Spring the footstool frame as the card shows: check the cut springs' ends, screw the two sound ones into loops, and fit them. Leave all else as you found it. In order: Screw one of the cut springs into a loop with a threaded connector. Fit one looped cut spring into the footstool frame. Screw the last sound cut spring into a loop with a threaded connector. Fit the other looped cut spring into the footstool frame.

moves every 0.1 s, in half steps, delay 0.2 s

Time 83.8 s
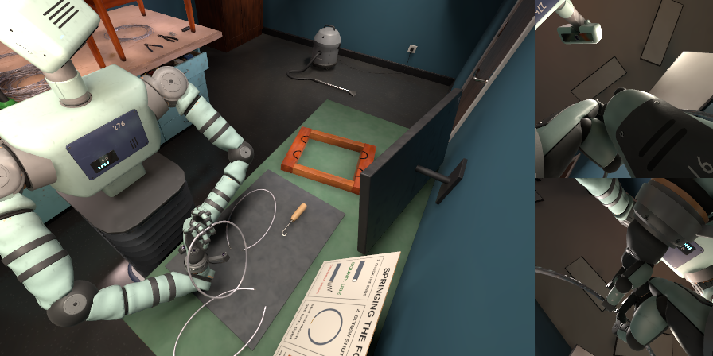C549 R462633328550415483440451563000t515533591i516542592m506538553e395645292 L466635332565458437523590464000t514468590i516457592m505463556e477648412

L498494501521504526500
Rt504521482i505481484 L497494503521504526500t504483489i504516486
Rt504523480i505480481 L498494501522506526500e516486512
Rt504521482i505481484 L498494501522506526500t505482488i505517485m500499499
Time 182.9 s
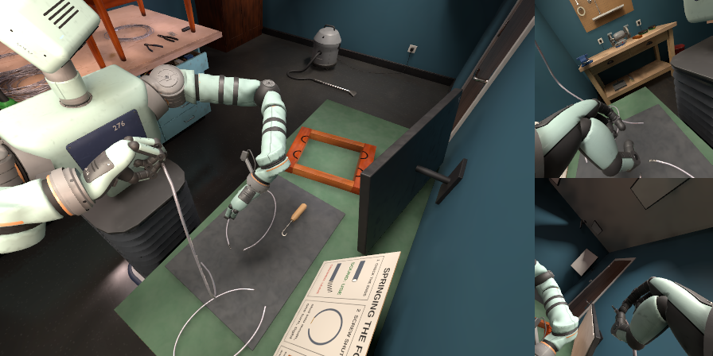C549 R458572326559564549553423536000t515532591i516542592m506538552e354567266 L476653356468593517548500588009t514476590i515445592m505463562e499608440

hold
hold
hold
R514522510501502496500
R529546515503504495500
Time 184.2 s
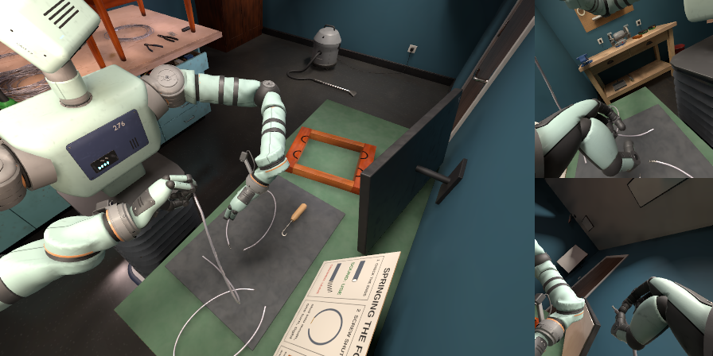C549 R466596327569556546549417527000t515532591i516542592m506538552e363594261 L475655356468593517548500588009t514476590i515445592m505463562e499609440

R493560469502520492500e473584510 L479524485
R489560470504520491500e469588517 L477526484
R484558471503524488500e463594524 L477530484
R482558473503526488500t501512494i504485486e460600536 L476532482
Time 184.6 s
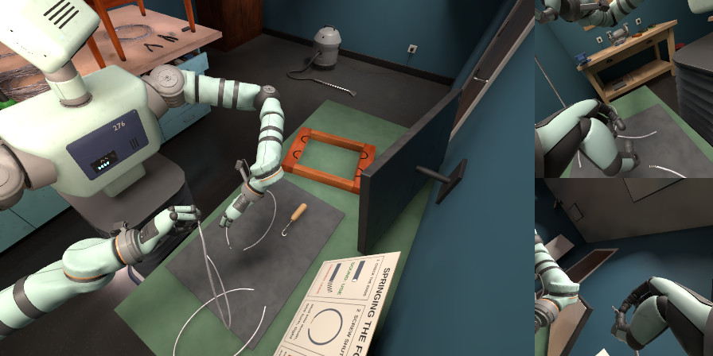C549 R466610320578551537547414518000t515532591i516542592m506538552e359612262 L471660353468593518548500588009t514476590i515445592m505463562e498611436

R479556474503528488500t501515492i504483484 L476530482
R477554476501530486500t502517490i505482482 L475530484
R475550475500532484500t502519488i505480480 L475530484
R476550473499534485500t503521486i506479477 L478530482
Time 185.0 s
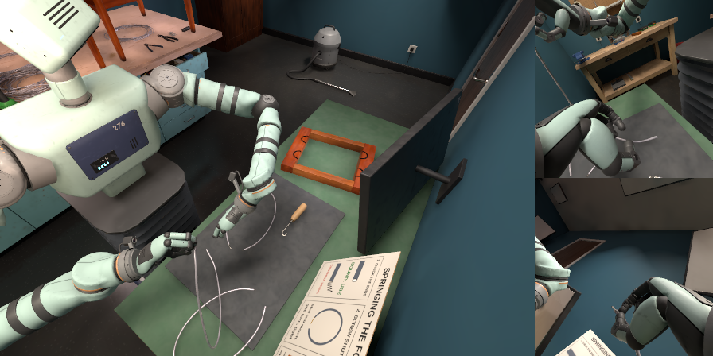C549 R463623313588542522542410506000t515532591i516542592m506538552e349634269 L466668348468593518548500588009t514476590i515445592m505463562e497616432

R478552474500532490500t503522485i506478476e463584586 L478532482
R477554476500532492500e466570589 L474534481
R477556478499530496500t503520487i506480479e470556583 L474536479
R476558482500528502500t503522485i506478476e471538569 L474534479
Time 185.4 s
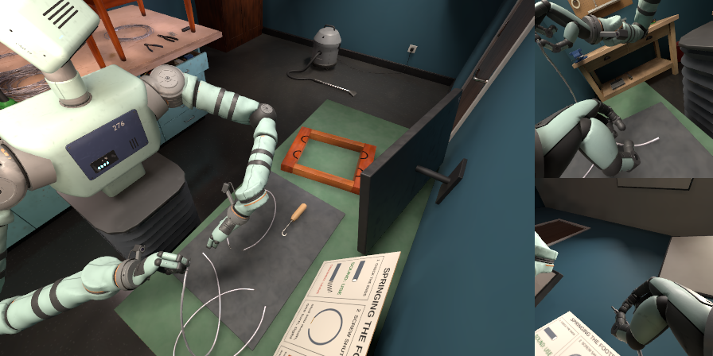C549 R457637305595532496532405496000t515532591i516542592m506538552e337659292 L460676343468593518548500587009t514476590i515445592m505463562e495623425

R470558487501526506500t502519488i505480480e470524555 L476532482
R467558492504524509500t501515492i504483484m500500499e470514546 L477528484
R466558496505522514500t500510495i503486488 L479526485
R469550501506518518500i503487488 L482520488
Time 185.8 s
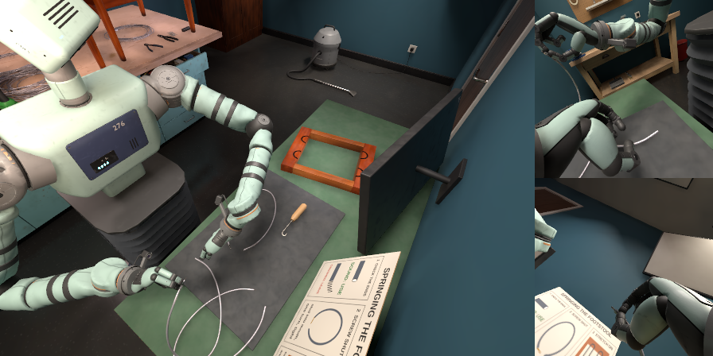C549 R452649300592534479532406490000t515532591i516542592m506538552e331664303 L456684339468593518548500588009t514476590i515445592m505463562e493627421

R481530502505510512500 L489510493
R493508502 L498502500
hold
hold
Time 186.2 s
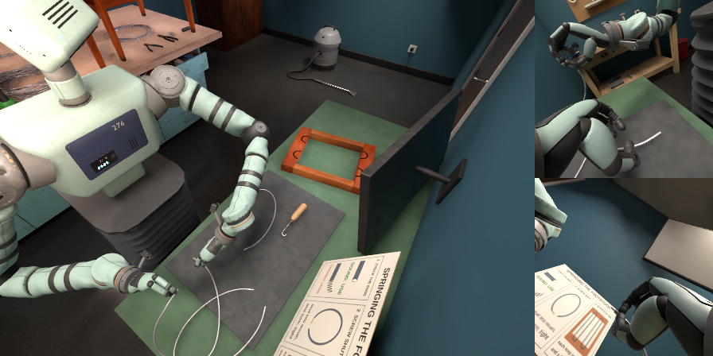C549 R445660299585543469539410481000t515532591i516542592m506538552e326666310 L452688336468593518548500588009t514476590i515445592m505463562e490631417

L487514503
L474530506499502498500
L469534507
L472534506499502498500
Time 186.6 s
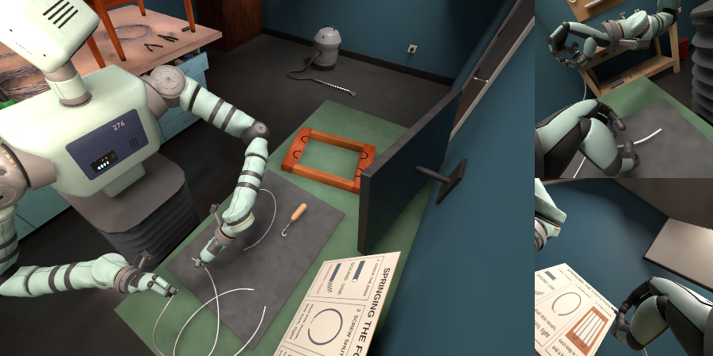C549 R445660299584544469540410481000t515532591i516542592m506538552e326666310 L451690336468593517548500588009t514476590i515445592m505463562e490632417

L474532506
L478530507500502500500
L487520503
L496512501
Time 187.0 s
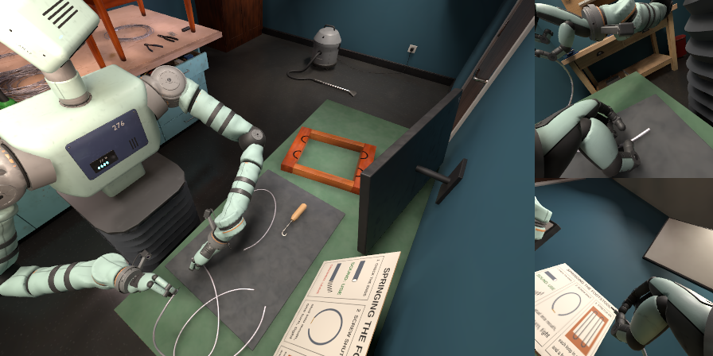C549 R445660299584544469540410481000t515531591i516542592m506538552e326666310 L445699337470594517550500587009t514476590i515445592m505463562e487637417

L500510502
L500508502
hold
hold
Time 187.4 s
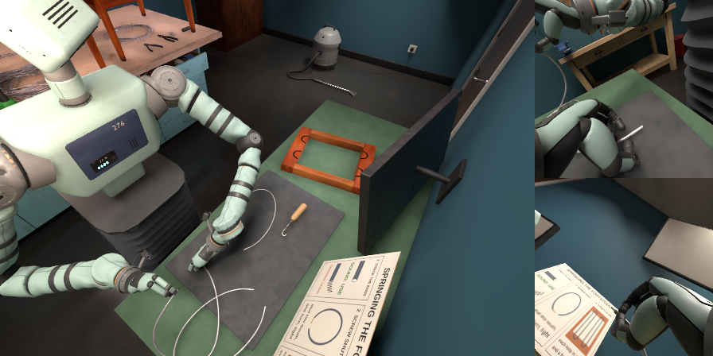C549 R445660299584544469540410481000t515531591i516542592m506538552e326666310 L444703338470594518550500586009t514476590i515445592m505463562e485640416

Li499501499
hold
hold
Lt500498500i500503500
Lt500496500i500505500
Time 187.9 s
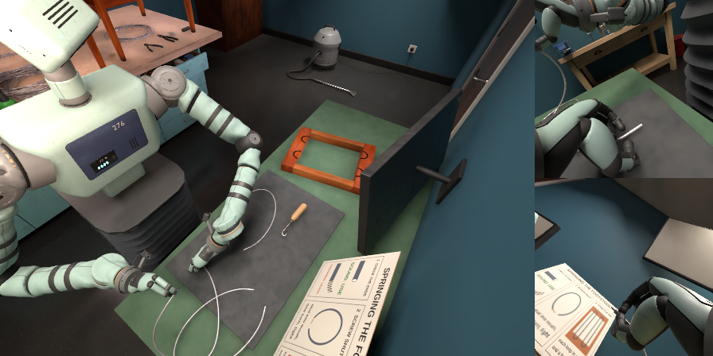C549 R445660299584544469540410481000t515531591i516542592m506538552e326666310 L444703338470594518550500586009t514476590i515445591m505463562e485640416

hold
Lt500497500i500505500
Li500505500
Lt500498500i500505500
Lt500498500i500505500
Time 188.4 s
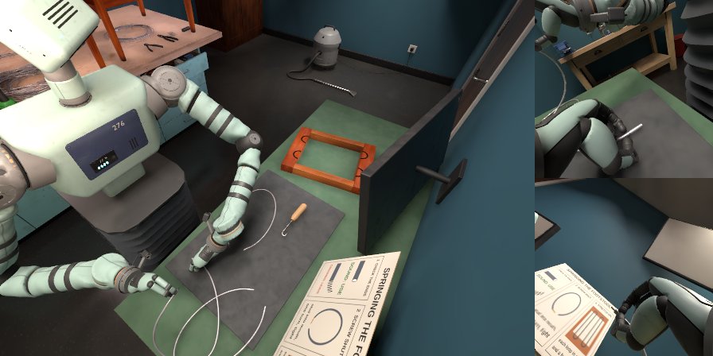C549 R445660299584544469540410481000t515531591i516542592m506538552e326666310 L444703338470594518550500586003t514472590i515450592m505463562e485640416

Lt500497500i501505499
Lt500496500i501505499
Lt500496500i501505499
Lt500495500
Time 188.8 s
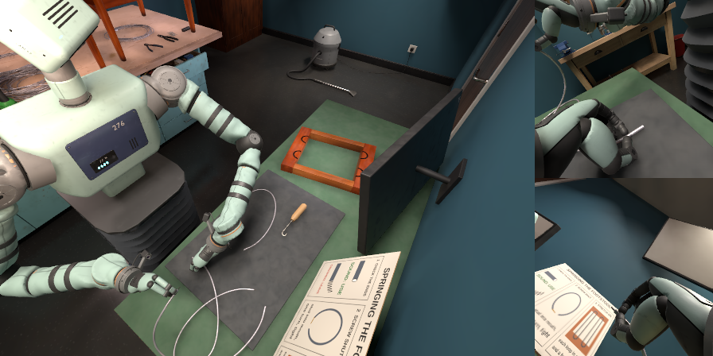C549 R445660299584544469540410481000t515531591i516542592m506538552e326666310 L444703338470594518550500586000t514470590i516455592m505463562e485640416

Rt501512494i503487489m500500501 Lt501491495i502509494m500500499
Lt502484490i503515488m500500497
Lt503478484i505520482
Lm500500497
